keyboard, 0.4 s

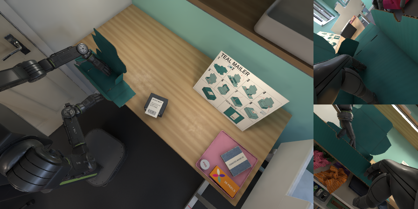R -388 908 363, 29 89 36, 60 -46 66, 53, tips 13 7 105, 18 72 105, 3 73 105, -10 73 102, -23 74 91. L -377 925 587, 11 99 6, -82 5 57, 81, tips 12 11 101, 17 -84 106, 4 -87 105, -11 -86 102, -24 -85 88. Base. Camera 1736, 1 94 34, 100 -1 0

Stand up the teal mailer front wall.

R> d39 f3 s8 k1 e1 j1 L> index 0 -1 -1 middle -1 1 0
